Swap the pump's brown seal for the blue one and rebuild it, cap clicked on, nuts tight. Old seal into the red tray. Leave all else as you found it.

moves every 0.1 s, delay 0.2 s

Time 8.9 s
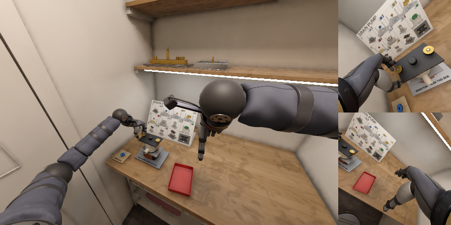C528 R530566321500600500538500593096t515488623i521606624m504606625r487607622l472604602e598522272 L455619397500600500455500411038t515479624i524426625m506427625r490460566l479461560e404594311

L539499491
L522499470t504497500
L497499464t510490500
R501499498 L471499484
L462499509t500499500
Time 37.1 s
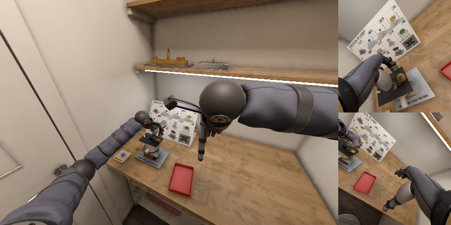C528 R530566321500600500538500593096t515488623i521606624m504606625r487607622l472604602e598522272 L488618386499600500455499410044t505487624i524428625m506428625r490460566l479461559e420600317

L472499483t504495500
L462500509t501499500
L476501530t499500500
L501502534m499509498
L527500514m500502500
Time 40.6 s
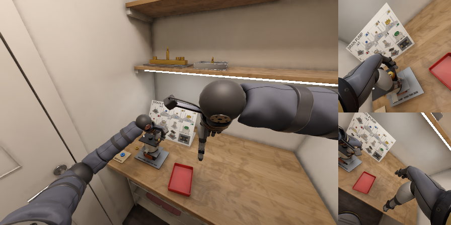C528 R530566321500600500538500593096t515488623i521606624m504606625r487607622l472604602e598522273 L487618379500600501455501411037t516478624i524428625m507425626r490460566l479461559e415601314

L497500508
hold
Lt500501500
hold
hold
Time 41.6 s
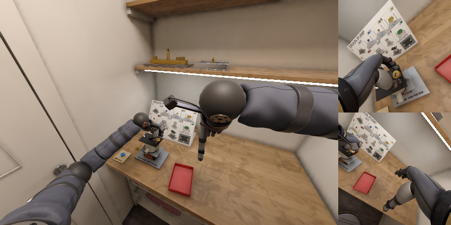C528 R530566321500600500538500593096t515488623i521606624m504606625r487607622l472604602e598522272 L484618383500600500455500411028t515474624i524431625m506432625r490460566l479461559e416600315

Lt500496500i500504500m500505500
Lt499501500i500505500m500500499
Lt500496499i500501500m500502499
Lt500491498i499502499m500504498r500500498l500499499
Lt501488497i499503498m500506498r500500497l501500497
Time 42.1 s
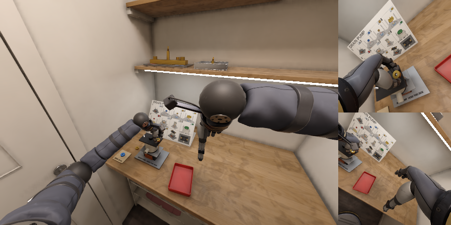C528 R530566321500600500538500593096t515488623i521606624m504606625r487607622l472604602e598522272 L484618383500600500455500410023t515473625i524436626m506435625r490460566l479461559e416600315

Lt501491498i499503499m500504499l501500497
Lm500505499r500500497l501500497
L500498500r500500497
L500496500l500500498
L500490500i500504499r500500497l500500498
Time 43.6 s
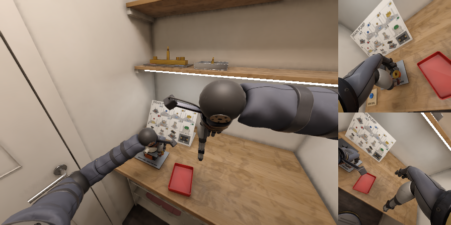C528 R530566321500600500538500593096t515488623i521606624m504606625r487607622l472604602e598522272 L492627359500600500475500403021t516471624i524435625m506436625r490457556l478459551e416609308

L503550489
L502545493500499500500
L501535497
L500525499
L500517500
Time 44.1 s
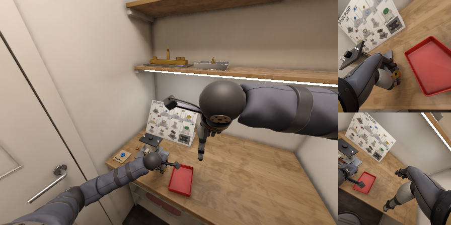C528 R530566321500600500538500593096t515488623i521606624m504606625r487607622l472604602e598522272 L494651354500600500479500402021t516471624i524435625m506436625r490457556l478459551e415617299

L500513499
L500510499
L500506500
hold
L500501500
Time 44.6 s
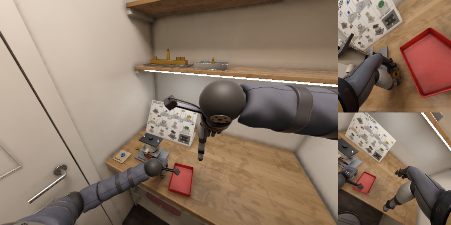C528 R530566321500600500538500593096t515488623i521606624m504606625r487607622l472604602e598522272 L494658354500600500479500402021t516471624i524435625m506436625r490457556l478459551e415618297

hold
hold
Lt500494499i499503499m500503499
Lt500501500i500501500m500501500
Lt500501500i500498500m500498500
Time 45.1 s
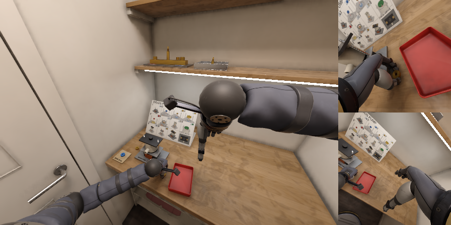C528 R530566321500600500538500593096t515488623i521606624m504606625r487607622l472604602e598522272 L494658354500600500479500402021t516472624i524435625m506436625r490457556l478459551e415618296

Lt500502500i500497500m500497500
Lt500503500i500496500m500496500
Lt500504500i500496500m500496500
Lt500502500m500497500r500501502l500501502
Li500499500r500502506l500502505
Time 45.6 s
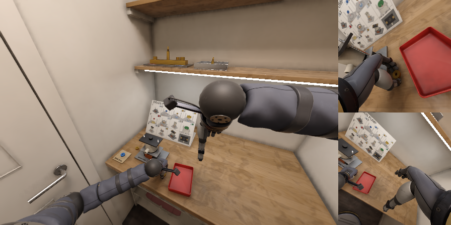C528 R530566321500600500538500593096t515488623i521606624m504606625r487607622l472604602e598522272 L494658354500600500479500402030t515476625i524431625m506431626r490457556l478459551e415618296

Lr500501504
Ll501501506
Lr500502503
Lr500502504l501500502
L500494500l500500501
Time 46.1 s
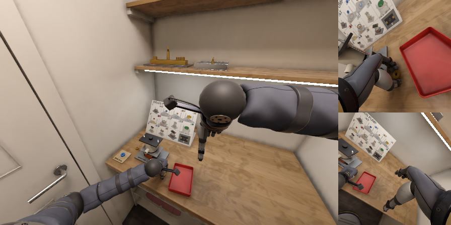C528 R530566321500600500538500593096t515488623i521606624m504606625r487607622l472604602e598522272 L494658354500600500479500402032t515476625i524430625m506430626r490459561l479461558e415618296

L500483500r500500502l500500501
L500470501
L499457502r500499501e500488516
L497449505e500484520
L495446508500502500500
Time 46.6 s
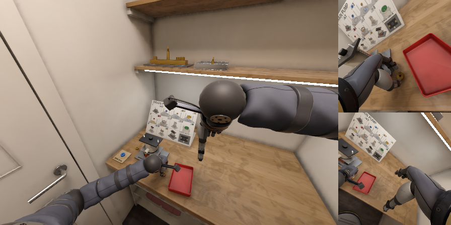C528 R530566321500600500538500593096t515488623i521606624m504606625r487607622l472604602e598522272 L493646354500600500479500402032t515476625i524430625m506430626r490460565l479461560e415616300

L492448513500503500500
L488450519499504500500
L485455526499505500500
L481460532500507500500
L477468538500508500500
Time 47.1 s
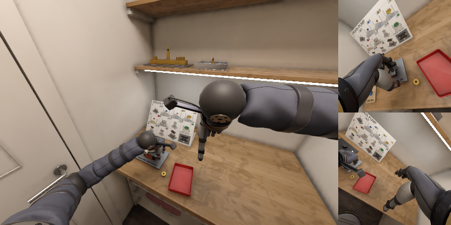C528 R530566321500600500538500593096t515488623i521606624m504606625r487607622l472604602e598522272 L487617364500600500472500404032t515476625i524430625m506430626r490460566l479461560e414605310

L475477542500509500500
L475487542500509500500
L476496540501508500500
L481503532501506500500
L488507519501504500500
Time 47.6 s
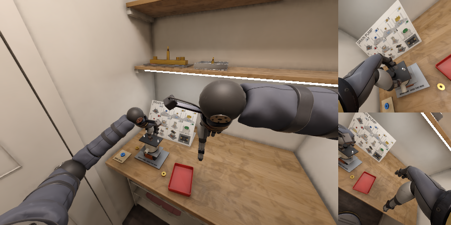C528 R530566321500600500538500593096t515488623i521606624m504606625r487607622l472604602e598522272 L476609384500600500459500409032t515476625i524430625m506430626r490460566l479461560e411596315

L495507509
hold
L500501500
L500500499500500500500
hold
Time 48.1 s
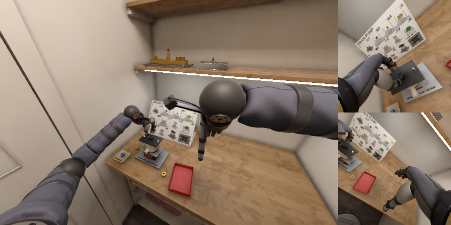C528 R530566321500600500538500593096t515488623i521606624m504606625r487607622l472604602e598522272 L472611390500600500456500410032t515476625i524430625m506430626r490460566l479461560e411595315

hold
L500508500t500499500i500501500m500501500
L500515500
L501518500
L501515500
L500510499
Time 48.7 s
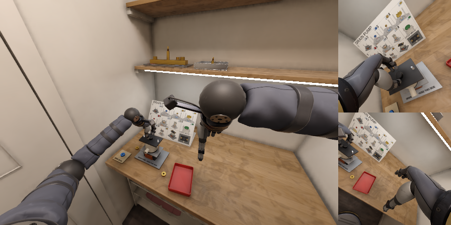C528 R530566321500600500538500593096t515488623i521606624m504606625r487607622l472604602e598522272 L472616390500600500456500410030t515476625i524431625m506431626r490460566l479461560e410597314

hold
hold
hold
Lt500495500i500504500m500505500
Li500505500m500506500
Lt500495500i500505500m500506500
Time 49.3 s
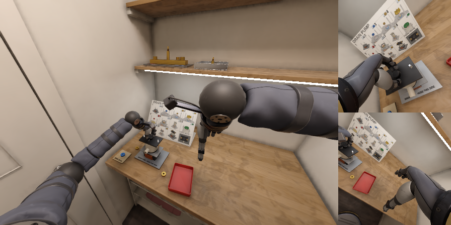C528 R530566321500600500538500593096t515488623i521606624m504606625r487607622l472604602e598522272 L472619389500600500456500410030t515475625i524431625m506431626r490460566l479461560e410598313

Lt500495500i500505500m500506500
Lt500496499i499502500m500502499
Lt501488496i499505498m500505497r500500498l500500498
Lt501481494i498508497m500508496r500500497l501500497
Lt502480493i499509497m500509496r500500497
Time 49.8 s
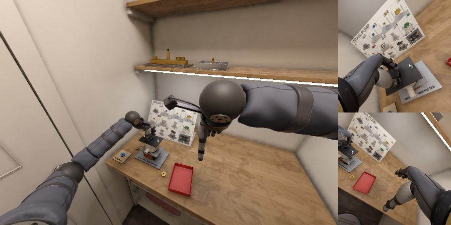C528 R530566321500600500538500593096t515488623i521606624m504606625r487607622l472604602e598522272 L472619389500600500456500410021t515471625i524436626m506437626r490460566l479461560e410598313

Li499510497m500510496r500500497l501499497
Lr500500497
Lt501481494r500500497l500500498
L501498500r500500497l500500498
L500494500
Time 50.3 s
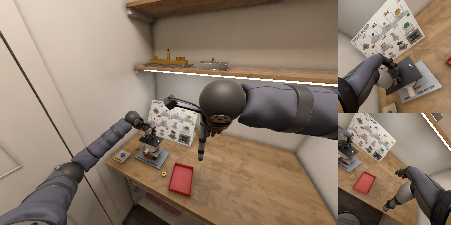C528 R530566321500600500538500593096t515488623i521606624m504606625r487607622l472604602e598522272 L472619389500600500456500410018t516469624i524436625m506437625r490460561l479460555e410598313

L500482500i498510497r500499498l500499498
L503472499
L521472497
L541481494t502481494r499499499l500499499
L553491493
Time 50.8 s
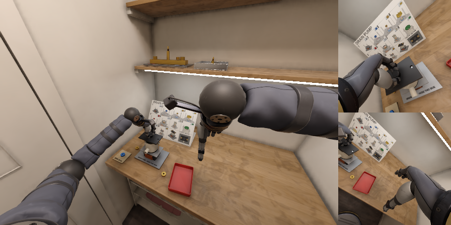C528 R530566321500600500538500593096t515488623i521606624m504606625r487607622l472604602e598522272 L474611389500600500456500410018t515470624i524436625m506437625r491459557l479459552e413595316

L556498492
L556505492r500499499l500500499
L554510492
L552516492
L551522492
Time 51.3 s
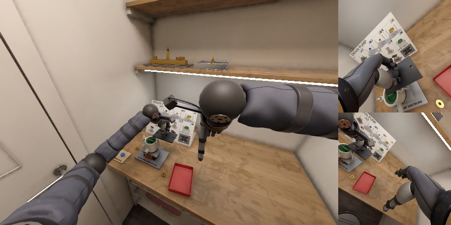C528 R530566321500600500538500593096t515488623i521606624m504606625r487607622l472604602e598522272 L501609385499600500456500410018t516470624i524436625m506437625r490458556l478458551e433598324

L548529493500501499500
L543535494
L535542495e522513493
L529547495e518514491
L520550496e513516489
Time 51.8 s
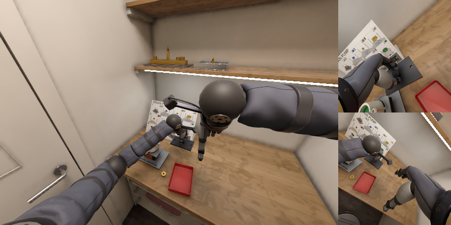C528 R530566321500600500538500593096t515488623i521606624m504606625r487607622l472604602e598522272 L526624382500600500455500411018t516470624i524436625m506437625r490458556l478458551e450604322

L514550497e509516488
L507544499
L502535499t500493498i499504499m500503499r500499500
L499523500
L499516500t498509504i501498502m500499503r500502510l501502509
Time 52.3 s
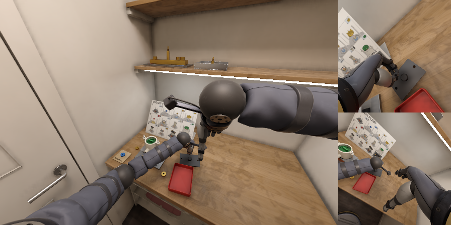C528 R530566321500600500538500593096t515488623i521606624m504606625r487607622l472604602e598522272 L535648381500600500455500411000t517454620i523444623m506446622r490458556l478458551e455611317

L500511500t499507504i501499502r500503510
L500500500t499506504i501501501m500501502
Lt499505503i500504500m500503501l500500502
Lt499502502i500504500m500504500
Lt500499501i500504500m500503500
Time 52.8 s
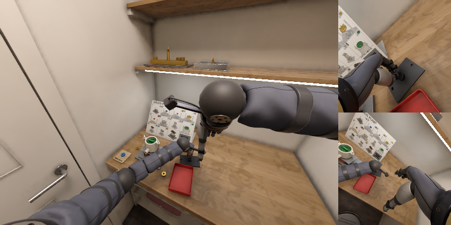C528 R530566321500600500538500593096t515488623i521606624m504606625r487607622l472604602e598523273 L536652381501600500455500411000t515457623i524444625m506446625r490460566l479461560e456612317

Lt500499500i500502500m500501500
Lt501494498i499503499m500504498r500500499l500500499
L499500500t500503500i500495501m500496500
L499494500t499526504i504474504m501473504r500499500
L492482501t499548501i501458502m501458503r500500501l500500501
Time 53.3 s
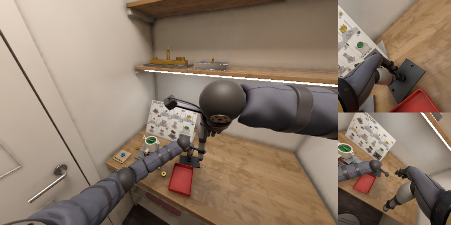C528 R530566321500600500538500593096t515488623i521606624m504606625r487607622l472604602e598522273 L536652381501600500455500411000t515458624i523447625m506449625r490460565l478461559e456611317

L481469503t500546498i500458497m500460499
L469463504i497475496m499473496
L462462505
L458464506
L457466506
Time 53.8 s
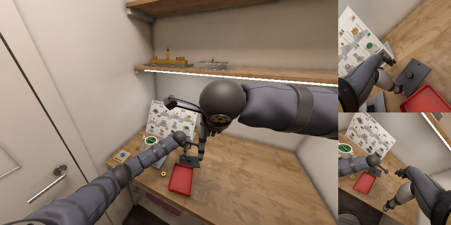C528 R530566321500600500538500593096t515488623i521606624m504606625r487607622l472604602e598522272 L526639382500600500455501411095t515509624i524399626m507399626r490460566l478461560e446608319

L457467505i500499500
L456468505
L454470506e466483501
L452472507
L450475507
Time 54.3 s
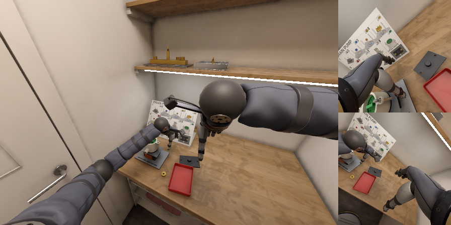C528 R530566321500600500538500593096t515488623i521606624m504606625r487607622l472604602e598522272 L503621385501600500455501411096t515511624i524397625m506396625r490460566l478461560e428601320

L449481507500499501500
L454493506
L461507505
L474515503499500500500
L488516502
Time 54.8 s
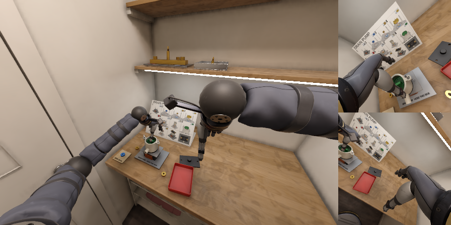C528 R530566321500600500538500593096t515488623i521606624m504606625r487607622l472604602e598522272 L476613389500600501456500410096t515511624i523397625m506396625r490460566l478461560e412595316

L497511501
L500505500
hold
hold
L501504499
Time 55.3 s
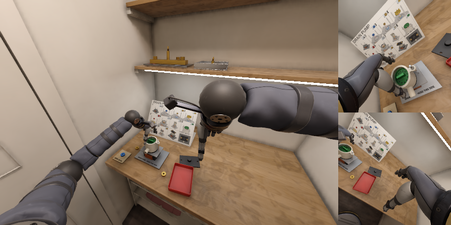C528 R530566321500600500538500593096t515488623i521606624m504606625r487607622l472604602e598522272 L472618389500600500456500410096t515511624i523397625m506396625r490460566l478461560e409596313

L501510500
L501517500
L500520500
L500518499
L500512499
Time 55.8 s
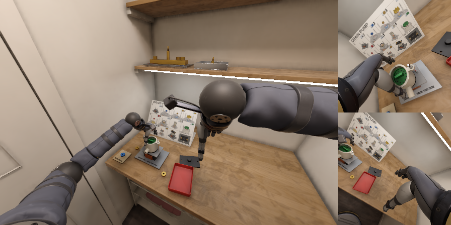C528 R530566321500600500538500593096t515488623i521606624m504606625r487607622l472604602e598522272 L473623389500600500456500410096t515511624i523397625m506396625r490460566l478461560e409599312

hold
L500501500
hold
hold
Lt500489501i500507500m500508500
L500500500t500486501i500511500m500512500
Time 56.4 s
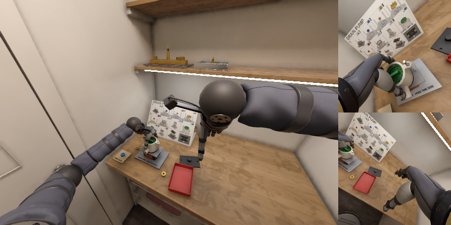C528 R530566321500600500538500593096t515488623i521606624m504606625r487607622l472604602e598522272 L473627389500600500456500410096t515511624i523397625m506396625r490460566l478461560e409600311

Lt500488500i500511500m500512500
Lt500490500i500510500m500512500
Lt500498500i500500501m500501500l501500499
Lt500489501i500502501m500502500r500500497l501500498
Lt500480501i500506501m500506500l501500497
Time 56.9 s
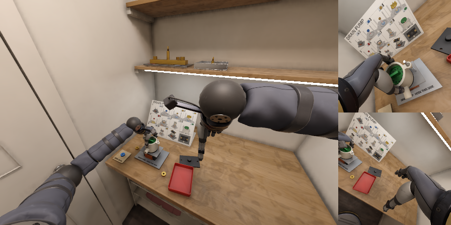C528 R530566321500600500538500593096t515488623i521606624m504606625r487607622l472604602e598522272 L473628389500600500456500410075t515499624i524409626m506409625r490460566l478461560e409600311

Li499508500m500508499r500500497
Lt501481499i499510500m500511499r500500497l501500497
Lt501481499r500500497
Lr500500497l500500498
L500498500m500510499r500500497l500500498
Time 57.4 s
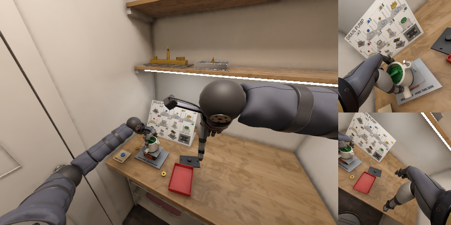C528 R530566321500600500538500593096t515488623i521606624m504606625r487607622l472604602e598522272 L473628389500600500456500410073t515496625i524409626m506408625r490460561l479461555e409600311

L500496500
L500493500r500499498l500499498
L500487499
L500479499
L500471500r499499499l500499499
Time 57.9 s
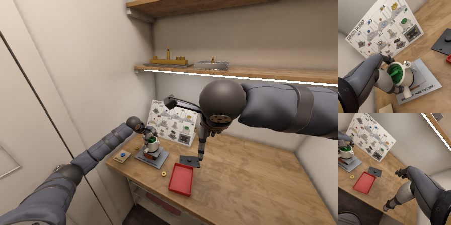C528 R530566321500600500538500593096t515488623i521606624m504606625r487607622l472604602e598522272 L473625389500600500456500410073t515496625i524409626m506408625r491460558l479460552e409599311

L500463500
L501459499
L501458499r500499499l500499499
L510464504500498500500
L525474512500495500500
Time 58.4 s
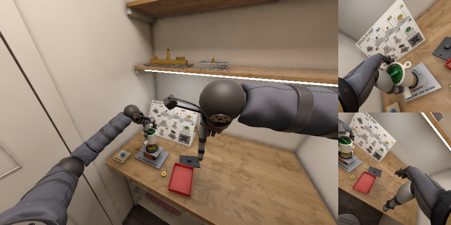C528 R530566321500600500538500593096t515488623i521606624m504606625r487607622l472604602e598522272 L473606389500600500456500410073t515496625i524409626m506408625r490458557l478458551e411592316

L540488517500493500500
L547500520500491500500
L547511520500491500500
L544520519501492500500
L539530516501492500500
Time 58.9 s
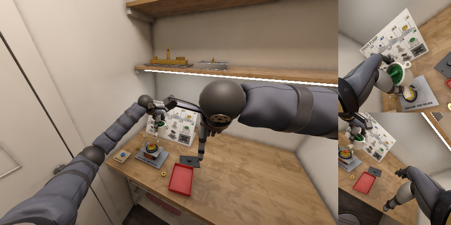C528 R530566321500600500538500593096t515488623i521606624m504606625r487607622l472604602e598522272 L492601398500600499468499405073t515496625i524409626m506408625r490458556l478458551e431590327

L533538514501493500500
L526544512501495500500
L520549509501496500500
L514551506500497500500e513514493
L509551503500498500500e509514493
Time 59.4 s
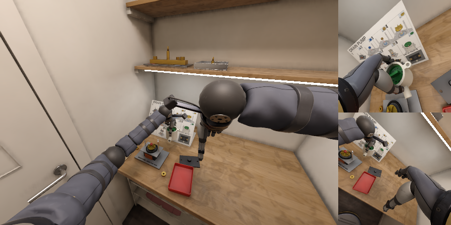C528 R530566321500600500538500593096t515488623i521606624m504606625r487607622l472604602e598522272 L509624405500600500479499402073t515496625i524409626m506408625r490458556l478458551e447595327

L505545502
L503537500
L500526500
L500518499
L500512499
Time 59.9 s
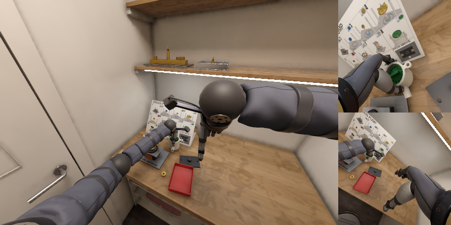C528 R530566321500600500538500593096t515488623i521606624m504606625r487607622l472604602e598522272 L511643406500600499480499402073t515496625i524409626m506408625r490458556l478458551e451601324

L500509500
L499506500
hold
hold
L500501500t501485500i499507500m500507500r500499500
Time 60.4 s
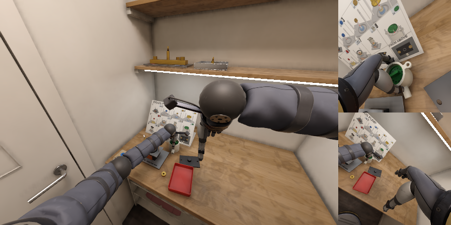C528 R530566321500600500538500593096t515488623i521606624m504606625r487607622l472604602e598522272 L511647406500600500480500402073t515497625i524409626m506408625r490458556l478458551e452602323

Lt500495500i500502500m500502500
Lt500501500i500499500m500499500r500501500
Lt500502500i500498500m500498500r500501500
Lt500503500i500497500m500497500
Lt500504500i500496500m500496500
Lt500510499i500490499m500490500r500500503l500502503
Lt500509499r500501503l500501503
Lr500501507l501502505
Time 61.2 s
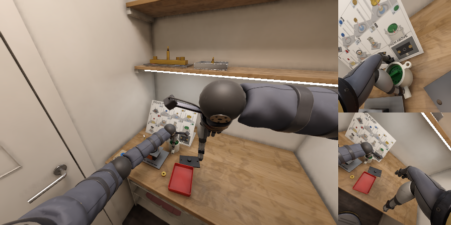C528 R530566321500600500538500593096t515488623i521606624m504606625r487607622l472604602e598522272 L511647406500600500480500402088t515504624i524401625m506401625r490458557l478458552e452603323

Lt500502500l500501503
Lt500501500
Lr500500502l500500502
Lr500500502
Lr500500502
Ll501500502
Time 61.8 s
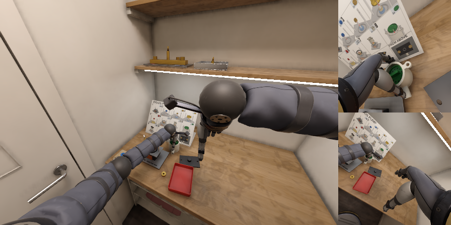C528 R530566321500600500538500593096t515488623i521606624m504606625r487607622l472604602e598522272 L511647406500600500480500402096t515511624i524396625m506396625r490460565l478460558e452603323

hold
L500499500
L500495500l500501501
L500489499
L500481499
L499475500
L500476500
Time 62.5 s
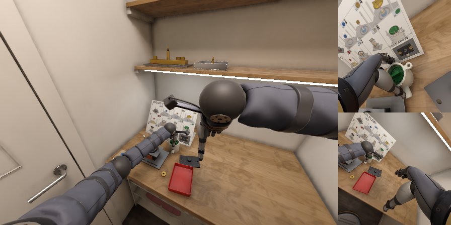C528 R530566321500600500538500593096t515488623i521606624m504606625r487607622l472604602e598522272 L511643406500600500480500402096t515511624i524396625m506396625r490460566l479461560e451602324

L500484500
L500492500500500500500
L500497500
hold
hold
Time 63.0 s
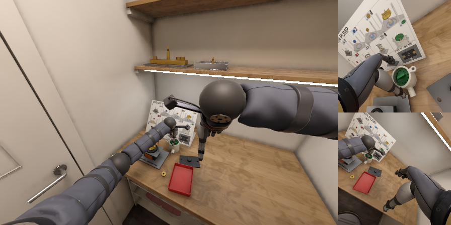C528 R530566321500600500538500593096t515488623i521606624m504606625r487607622l472604602e598522272 L511636406500600500480500402096t515511624i524396625m506396625r490460566l479461560e450599325

Lm500501500
Li497499500m499515499
Lt500501500i494499500m498545484
Li493499499m499552465
Lt500501499i495499499m501538454
Lt500501500m501516467
Lm501504485
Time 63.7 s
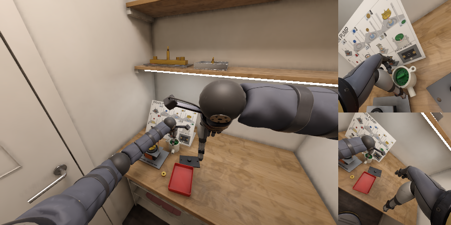C528 R530566321500600500538500593096t515488623i521606624m504606625r487607622l472604602e598522272 L511636406500600500480500402073t515511623i517395624m505452590r490460566l479461560e450599325

Lm501501496
hold
L499498500t500489502i499512502
L496494501500501500500t500484501i499519498
L489489503500504500500t500486498i500516495
L476486506500508500500t500490493i500513485
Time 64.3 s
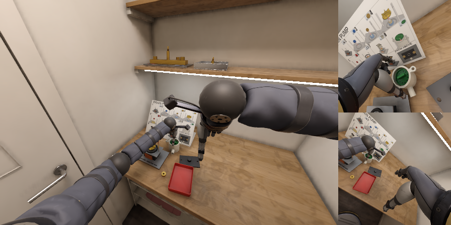C528 R530566321500600500538500593096t515488623i521606624m504606625r487607622l472604602e598522272 L511635406500600500480500402062t515506624i515402625m506457575r490460566l479461560e450599325

L464485507500512500500t500490487i501511486
L457488504500515500500t501490485i502510490e461493498
L456490498500517499500t501488489i501510497
L458491491500517499500t501488494i500506499
L462493484500517500500t501491498i501505500
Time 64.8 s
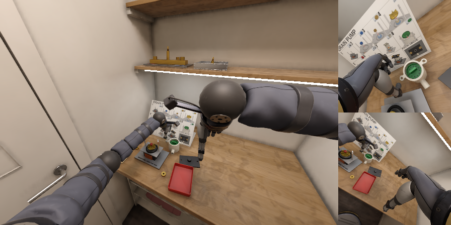C528 R530566321500600500538500593096t515488623i521606624m504606625r487607622l472604602e598522272 L495629408499600500461500408030t516485610i517425608m506457575r490460566l479461560e434596325

L465495476500517500500t500500499i501503499m500500499l500500499
L469498470499517500500t499506500i500501500
L475500468499515500500t500501500
L481503472499512500500
L489505480499507500500
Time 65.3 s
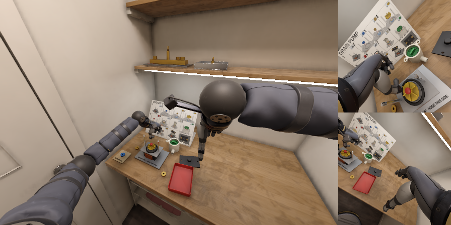C528 R530566321500600500538500593096t515488623i521606624m504606625r487607622l472604602e598522272 L476626397500600501435500424021t516480606i517432607m506457574r490460566l478461559e413596316

L495506488499504500500i500501500
Lt500495499i501506498m500500499r500500498l501499499
Lt500498500i500501500m500500501r499500500l501500500
Li500498500m500500501r500500501l500500501
Lt500500501r500500501
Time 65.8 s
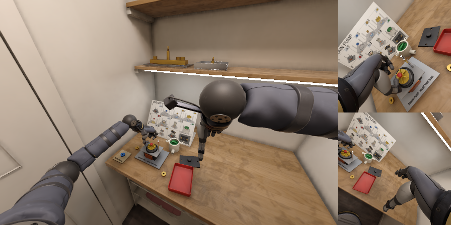C528 R530566321500600500538500593096t515488623i521606624m504606625r487607622l472604602e598522272 L472628390500600500427500431014t517475606i518435607m507457573r490460565l479461559e407596312

L500500500500501500500
L500499500500503500500
L500498500500506500500
L501497500500511500500
L501497500500515500500
